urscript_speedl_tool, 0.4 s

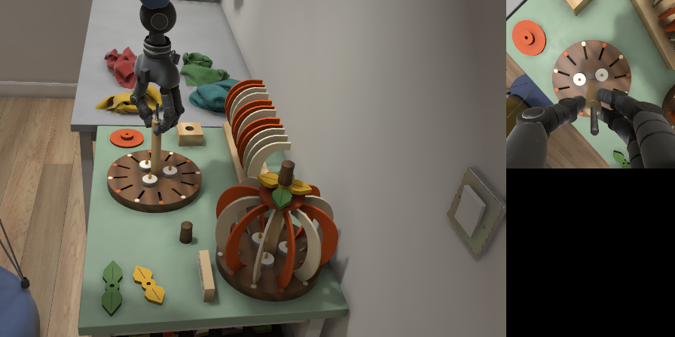R -151 647 1086, 0 100 1, 87 0 -49, 13, tips 0 -18 177, 15 17 179, -15 17 178. Base. Camera 830, 8 57 82, 99 -13 0

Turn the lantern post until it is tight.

speedl(in_tool([0.009, 0.002, 0.000, 0.01, -0.01, 1.85]), a=5)
rq_move(255)
set_thumb([0.000, 0.003, -0.002])
set_index([0.000, 0.000, 0.000])
set_middle([0.000, 0.000, 0.000])
set_base([0.000, 0.000, 0.000])
